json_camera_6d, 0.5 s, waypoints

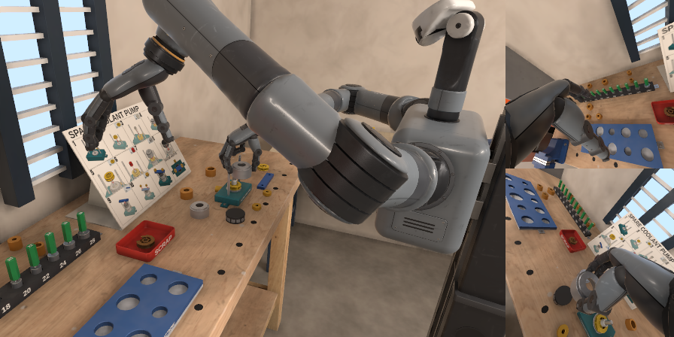R -33 -4 1045, -5 92 40, -98 3 -20, 50, tips 17 12 124, 26 79 125, 6 78 124, -13 41 57. L -206 -55 632, -4 91 41, 98 -4 19, 96, tips 17 13 122, 29 -106 123, 6 -107 125, -18 -107 121. Base. Camera 588, 5 -91 -41
{"right": {"position": [-0.033, -0.004, 1.045], "rotation": [0.193, 0.399, -0.896, -0.980, 0.034, -0.196], "gripper": 0.050, "thumb": [0.017, 0.012, 0.124], "index": [0.026, 0.079, 0.125], "middle": [0.006, 0.078, 0.124], "ring": [-0.013, 0.041, 0.057]}, "left": {"position": [-0.206, -0.055, 0.632], "rotation": [-0.187, -0.409, 0.893, 0.981, -0.038, 0.188], "gripper": 0.096, "thumb": [0.017, 0.013, 0.122], "index": [0.029, -0.106, 0.123], "middle": [0.006, -0.107, 0.125], "ring": [-0.018, -0.107, 0.121]}, "base": [0.000, 0.000, 0.000]}

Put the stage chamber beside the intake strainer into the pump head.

{"right": {"position": [-0.052, -0.048, 1.151], "rotation": [0.193, 0.400, -0.896, -0.980, 0.036, -0.195], "gripper": 0.036, "thumb": [0.018, 0.031, 0.121], "index": [0.026, 0.069, 0.124], "middle": [0.006, 0.069, 0.122], "ring": [-0.013, 0.041, 0.057]}, "left": {"position": [-0.205, -0.055, 0.632], "rotation": [-0.187, -0.409, 0.893, 0.981, -0.037, 0.188], "gripper": 0.096, "thumb": [0.017, 0.013, 0.122], "index": [0.029, -0.106, 0.123], "middle": [0.006, -0.107, 0.125], "ring": [-0.018, -0.107, 0.121]}, "base": [0.000, 0.000, 0.000]}
